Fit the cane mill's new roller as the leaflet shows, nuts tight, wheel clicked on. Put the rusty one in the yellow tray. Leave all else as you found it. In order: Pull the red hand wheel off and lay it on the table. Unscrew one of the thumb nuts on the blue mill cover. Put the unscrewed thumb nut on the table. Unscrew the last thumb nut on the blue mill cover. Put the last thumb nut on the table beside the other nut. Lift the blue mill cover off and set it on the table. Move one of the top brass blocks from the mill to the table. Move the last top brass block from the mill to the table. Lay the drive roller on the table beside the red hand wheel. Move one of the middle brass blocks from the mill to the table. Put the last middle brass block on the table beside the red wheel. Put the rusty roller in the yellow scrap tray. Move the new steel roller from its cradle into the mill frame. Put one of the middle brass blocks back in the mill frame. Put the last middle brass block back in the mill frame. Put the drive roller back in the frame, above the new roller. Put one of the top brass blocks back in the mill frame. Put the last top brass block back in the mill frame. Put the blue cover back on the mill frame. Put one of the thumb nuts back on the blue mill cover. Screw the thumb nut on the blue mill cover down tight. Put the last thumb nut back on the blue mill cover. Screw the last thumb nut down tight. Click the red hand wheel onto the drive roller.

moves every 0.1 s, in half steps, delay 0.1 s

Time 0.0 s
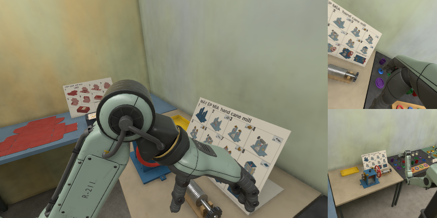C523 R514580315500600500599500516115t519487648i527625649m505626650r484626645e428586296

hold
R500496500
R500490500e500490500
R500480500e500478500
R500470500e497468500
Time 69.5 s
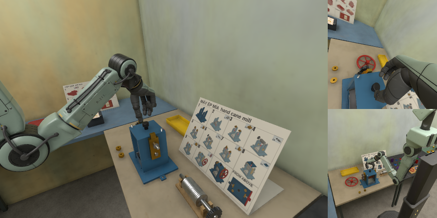C523 R470577419500600500533500595044t519524649i530587649m508588650r487549580e403557343

R503536500500500497500
R500542500
R499536499
R500522500
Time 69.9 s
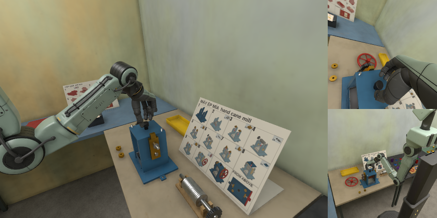C523 R470584419501600499533500595044t519524649i530587649m508588650r487549580e401558342

hold
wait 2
Rt500503500i500498500m500497500
Rt500505500i500497500m500496500
Ri500497500m500496500
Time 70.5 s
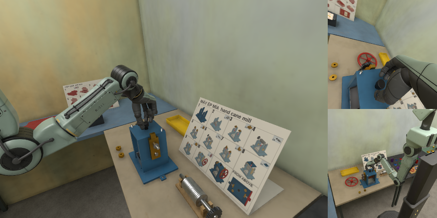C523 R470585419501600500533500595043t520525649i530587649m508587650r487549580e400558341

Rt500504500i500497500m500496500
Rt500504500i500497500m500496500
Ri500497500m500496500
Rt500504500i500497500m500496500
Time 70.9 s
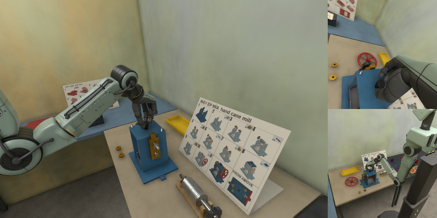C523 R470585419501600500533500595033t520530649i530583649m508582650r487549580e400558341

Rt500499500i500497500m500496500
Ri500497500m500496500
Ri500497500m500496500
Ri500497500m500496500
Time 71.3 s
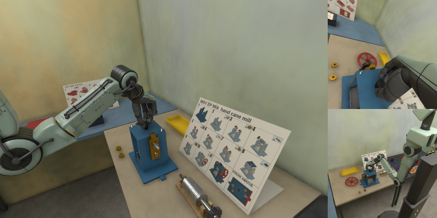C523 R470585419501600500533500595028t520531649i530579649m508576650r487549580e400558341

Ri500497500m500495500
Ri500497500m500501500
Ri500497501m500501500
Ri500497501
Ri500495500
Rt500505499i500498499m500498499
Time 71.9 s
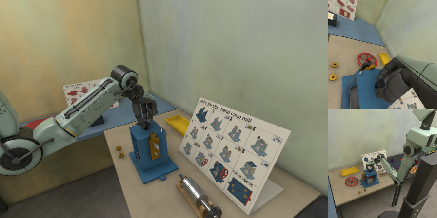C523 R470585419501600500533500595025t520530649i531574651m508575650r487549580e400558341

Rt501511498i499496498m500495498r500500497
Rt501512498i499496498r500500496
Ri499495498m500495498
R500488500t501513497i499494498m499494498r500500497
R500468500t501515496i499492497m499493497r500500497
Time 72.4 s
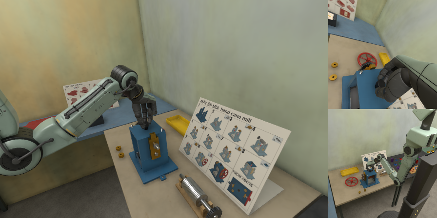C523 R470585419501600500533500595022t520533648i531573650m508574649r487549576e400558341

R501446496t501516496r500500497
R503426486t502518495i499491497m500492497r500501497
R505432462t502520494i498490497m500491496r500501497
R510454429t502521494m500490496r500501497
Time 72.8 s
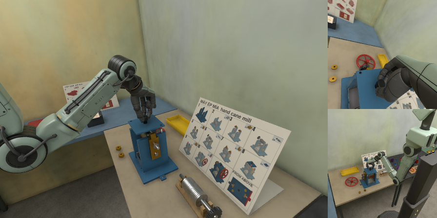C523 R471575418501600500533500594021t519534648i531573649m508573649r487549572e403557343

R513480407r500501497
R514502400t502520494
R514516397
R514518400r500501499
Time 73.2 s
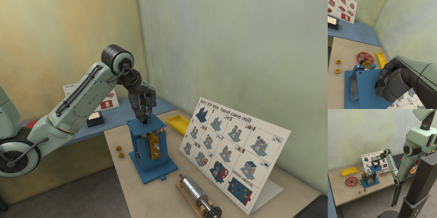C523 R473570400501600500533499595020t520534648i531573650m508573649r487550569e401558339

R514520400
R514520400
R513532404
R511554417
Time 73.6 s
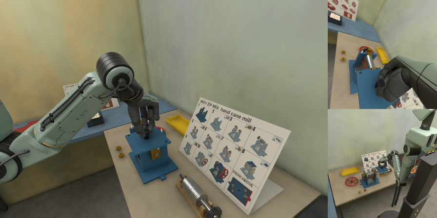C523 R476574378501600501533499595020t520534648i531573650m508573649r487551568e396558336

R508576436
R506588455
R505596470
R503602480
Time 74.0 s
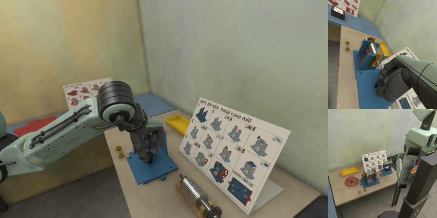C523 R478589363501600501533499595020t520534648i531573650m508573649r487551568e391558335

R500602486
R499602490
R499600493
R499592496
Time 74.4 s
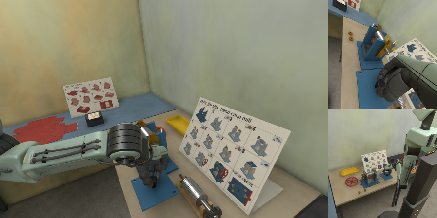C523 R479612360500600500533500595020t520534648i531573650m508573649r487551568e388558335

R499576499
R500552500
R500528500
R499510499
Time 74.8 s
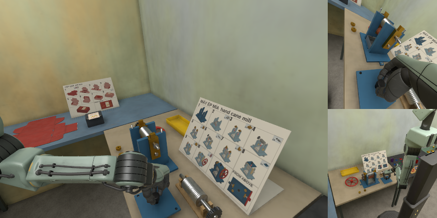C523 R479629359500600500533500595020t520534648i531573650m508573649r487551568e389558335

hold
hold
hold
R499502501t501510497i499495498m500495498
Rt499500500i500499500m500499500
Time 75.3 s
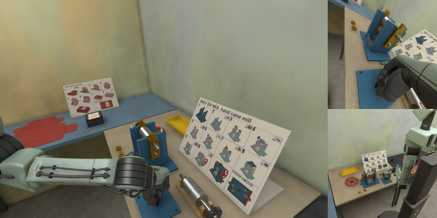C523 R479630359501600500533500594021t520533648i531573650m508573649r487551568e389558335

Rt500499500i500501500m500501500
Ri500501500m500501500
Ri500501500m500501500
Rt501500500i500502500m500501500
Rt500496500i500506500m500505500r500500501
R500496500t500491500i500511500m500512500r500498505
R500476500r500499506
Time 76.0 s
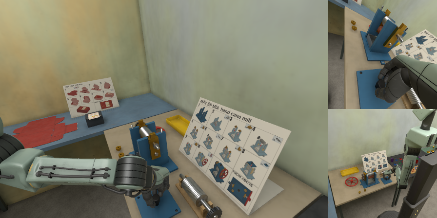C523 R479630359501600500533500595030t520529648i531578650m508578649r487551568e389558335

R500460500t500497500m500506500r500499506
R500470500t500501500r500499506
Rt500503500r500498505
Rt500502500r500499504
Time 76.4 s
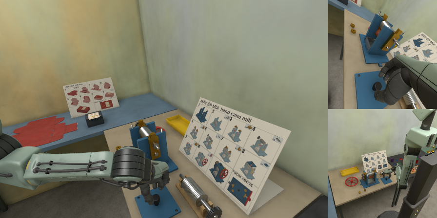C523 R479624359501600500533500595043t519525648i531586650m508587650r487549577e388558335

hold
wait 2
Rt500499501i500502501m500499500
Rt500491502i498512503m499490496
Rt500477502i495526502m499474475
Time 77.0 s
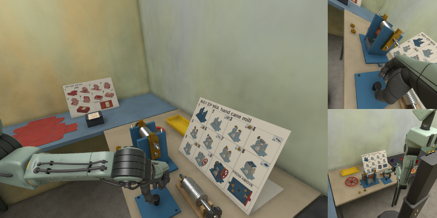C523 R479624359501600500533500595042t520526649i531586650m508586650r487549579e388558335

Rt500468499i491532498m500468452
Rt500471497i491526496m500478452
Rt500482497i496514497m500495471
Ri497505498m501498489
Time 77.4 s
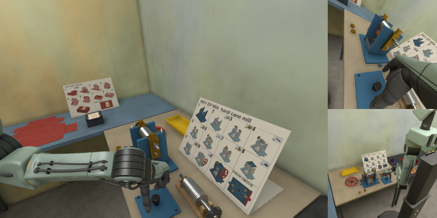C523 R479624359501600500533500595073t519495649i522620650m507553604r487549579e388558335

Rm501500494
hold
R499484501501494499500t500503501i499498500
R494456503501488496500t500507501i500496500
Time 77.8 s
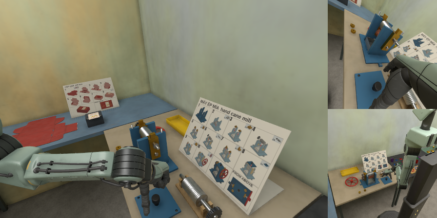C523 R479624359501600500533500595080t519487648i520620650m508552591r487549579e388558335

R486430511500480492500t500510501i500494500
R471414522500472486500t500511500i500495498
R457410536500468486500t500510500i500498498
R446418550502466487500t500510500
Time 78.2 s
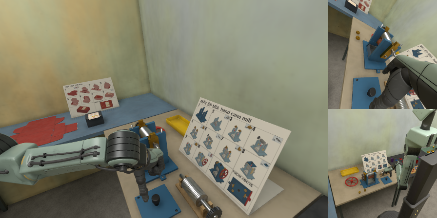C523 R476610362508600501519498598065t520498649i520610652m508552590r487549579e385558335

R454426564502466487500t500510500i500498499
R473430576502466487500t500511500i500493500
R500436583503466486500t500511500i500490500
R523440587503466486500t500510500i500489500
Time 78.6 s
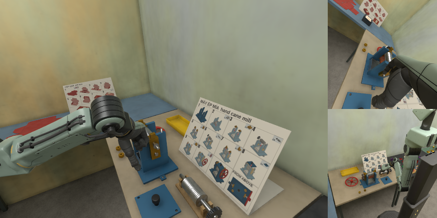C523 R467593375519598504493497600050t520510649i520606650m508552590r487549579e381558334

R535448588502466487500t500510500i500490500
R543456590503466486500t500509500i500490500
R537472575504470487500t500509500i500489500
R525496548502476490500t500509500i500489500
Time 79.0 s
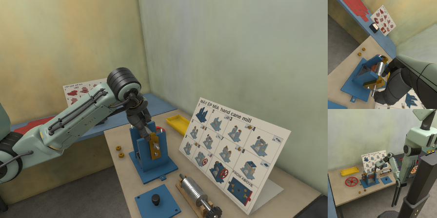C523 R474582395528595511468499595031t519523649i520593650m508552590r487549579e397558337

R514508526502484493500t500499500i500498500
Rt501508498i501491498m500500498r500500498
Rt500501500i500497500m499500500r500500501
R500500500t500503500i500496500r500500501
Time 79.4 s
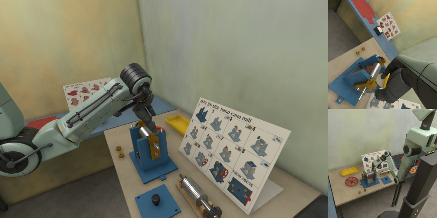C523 R478582402531594515456500590021t520528649i520584650m508552590r487549579e403558339

Rt500501500i500499500m500500501r500500501
Rt501512497i502488497m500500497r500500497
R500504500t500501500i500499500m500501500r500499500
R500520500500498500500t500505499i500495499m500500499r500500499
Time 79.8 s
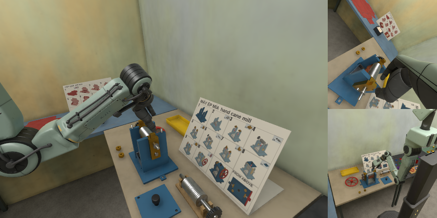C523 R478582402531594515456500590012t520534648i521578649m508552589r487549579e403558339

R500536500t499495502i499506502m500500502r500500502
R499540501
R500536500r500500501
R500520500
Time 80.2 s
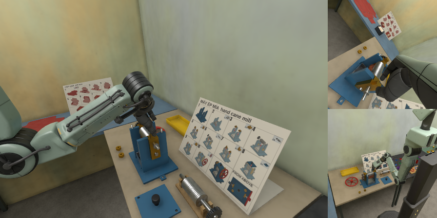C523 R478588402531594515456500590012t520534649i521579650m508552589r487548580e402558339

R499506499
hold
hold
Rt500503500i500497500
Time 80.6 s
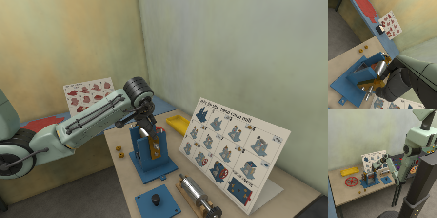C523 R478591402531594515456500590014t519533649i521580650m508552590r487548580e401558338

Rt500507500i500494500
hold
Rt500506500i501494500
Rt500502500i501494500
Rt500500499i501494500
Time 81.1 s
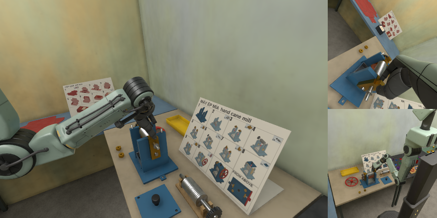C523 R478591402531594515456500590005t519539649i521574650m508552590r487548580e401558338

Ri500494500
Rt500505499i500496499
Rt501511498i501492497m500500497r500500497
Rt501517496i502488495m500500496r500500496
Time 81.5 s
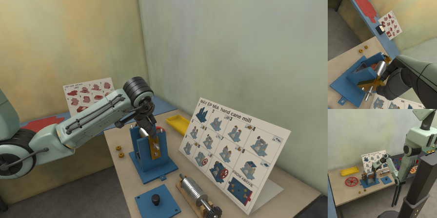C523 R478591402531594515456500590003t519538649i521569651m508552590r487548580e401558338

R500496500i502487495
R500480500t502516496i503486495m500500496r500500496
R499458501i503485495m500500496
R496438504500502500500t501514496m500500496r500500497
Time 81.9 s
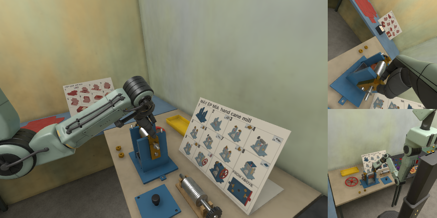C523 R478589402531594515456500590000t519542649i522570651m508553585r487548575e401558339

R489426511501504501500m500500496r500501497
R468432533501506501500
R447450554500508500500t502514495m500500496r500501497
R433476568500508500500
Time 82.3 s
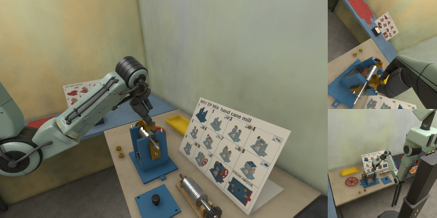C523 R475575406531594515458499591000t518542649i523570651m508553580r487549571e403558340

R427496574500506500500t503514496m500501497r500501497
R425508575501506501500
R427510574501506501500
R427510574503504500500m500501499r500502499
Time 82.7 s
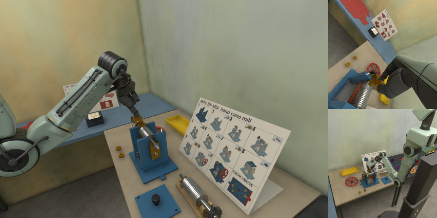C523 R459573421532594512464501593000t519542649i523570651m508554577r487550568e398558340

R427514574503504500500
R433530568503506500500
R441550560503508500500
R456574543503508500500
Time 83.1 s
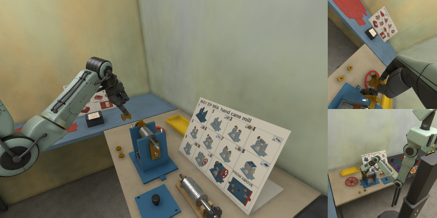C523 R444577437533594510468501595001t519542649i523570651m508554576r487552567e395558340

R470592529503506500500t504514495
R481600518503506500500
R487604513503506500500
R491604508503506500500
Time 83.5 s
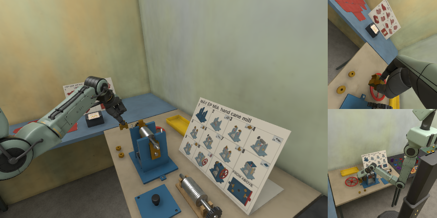C523 R436596445533594508474501597001t519542648i523570651m508555576r487552567e393558337

R494604506501506501500
R496598501503506500500
R499590499501506499500
R500568497
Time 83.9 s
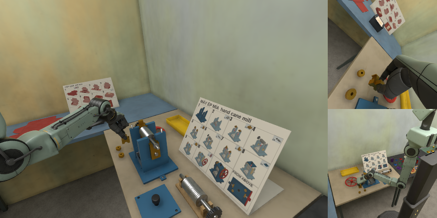C523 R434618447533594507479500598001t520542648i523570651m508555576r487552567e392558335

R501542499
R501520499
hold
hold
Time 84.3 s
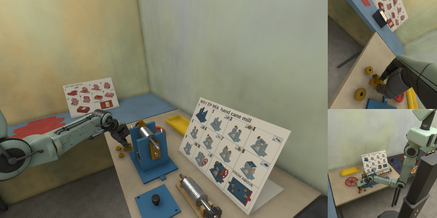C523 R435629447534594507480500598002t520541648i523569651m508555576r487552567e392558336

R500504500t501507498i500492497
R500504500501502501500t499500500i500499500
Rt500499500i500501500
hold
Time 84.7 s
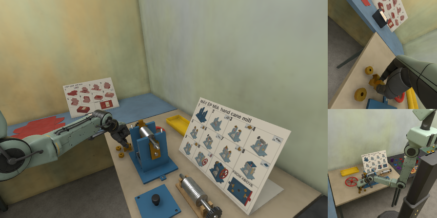C523 R434629447534594507481499598003t520540649i522569650m508555576r487552567e392558336

Ri500501500
Rt501500500i500502500
Rt501496500i500506500m500500501r500500501
R500498500t500491499i498512499m500501504r500498505
R500478500i498513499m500498508r500498506
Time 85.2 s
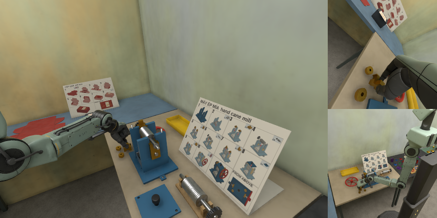C523 R435629446533594507481499598008t520537649i522573650m508555576r487552568e392558336

R500454500499498499500t499496500i498507500m500498510r500499506
R503430497499494499500t499500500i499500500m500499505r500499506
R506416497500490500500t500502501m500500503r500499506
R513408496500488500500i500497500m500500503r500498505
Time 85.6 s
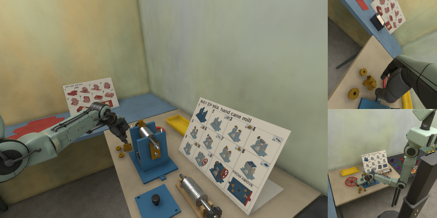C523 R435618446534594508478500598017t519531648i520582650m508553585r487550576e392558335

R523406492499488501500m500500503
R537412486499488501500m500500503
R550420482499488501500
R560426478499490501500
